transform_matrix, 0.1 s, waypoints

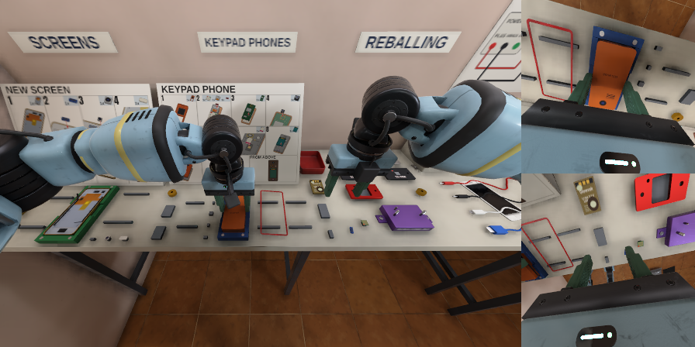R 481 -198 953, 0 0 -100, 0 -100 0, 60. L 481 68 890, 0 -1 -100, 0 100 -1, 55. Base. Head 0 44. Camera 210 0 1273, 72 0 -69, 0 -100 0
right matrix: 1.000 -0.003 0.005 0.481 -0.003 -1.000 0.004 -0.198 0.005 -0.004 -1.000 0.953; gripper: 0.060
left matrix: -1.000 0.005 -0.004 0.481 0.005 1.000 -0.009 0.068 0.004 -0.009 -1.000 0.890; gripper: 0.055
base: 0.000 0.000 0.000
head: -0.002 0.768

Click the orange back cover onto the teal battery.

right matrix: 1.000 -0.003 0.005 0.482 -0.003 -1.000 0.004 -0.198 0.005 -0.004 -1.000 0.953
left matrix: -1.000 0.005 -0.004 0.481 0.005 1.000 -0.009 0.068 0.004 -0.009 -1.000 0.876; gripper: 0.046
head: -0.019 0.765
